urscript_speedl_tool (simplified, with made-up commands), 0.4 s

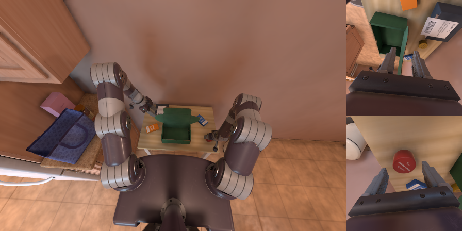R 298 870 353, 0 94 33, -100 0 1, 81. L -137 686 470, 47 88 -2, 5 0 100, 40. Base. Camera 925, 0 84 54, 100 0 0

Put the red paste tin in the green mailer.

right: speedl(in_tool([0.013, -0.001, 0.070, 0.00, 0.01, 0.00]), a=5)
right: rq_move(43)
left: speedl(in_tool([0.000, 0.000, 0.000, 0.00, 0.00, 0.00]), a=5)
left: rq_move(146)
set_base([0.000, 0.000, 0.000])
